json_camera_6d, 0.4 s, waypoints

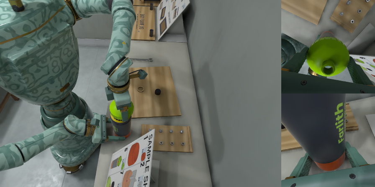R -84 160 839, 91 14 39, 14 79 -60, 69. L -69 51 704, -1 62 79, 28 76 -59, 87. Base. Camera 781, 2 -62 -79
{"right": {"position": [-0.084, 0.160, 0.839], "rotation": [0.392, -0.601, -0.696, 0.137, 0.786, -0.602], "gripper": 0.069}, "left": {"position": [-0.069, 0.051, 0.704], "rotation": [0.959, -0.217, 0.184, 0.285, 0.756, -0.590], "gripper": 0.087}, "base": [0.000, 0.000, 0.000]}

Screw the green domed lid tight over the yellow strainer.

{"right": {"position": [-0.084, 0.161, 0.840], "rotation": [0.400, -0.597, -0.696, 0.136, 0.789, -0.599], "gripper": 0.059}, "left": {"position": [-0.073, 0.062, 0.716], "rotation": [0.959, -0.217, 0.184, 0.285, 0.756, -0.590], "gripper": 0.077}, "base": [0.000, 0.000, 0.000]}
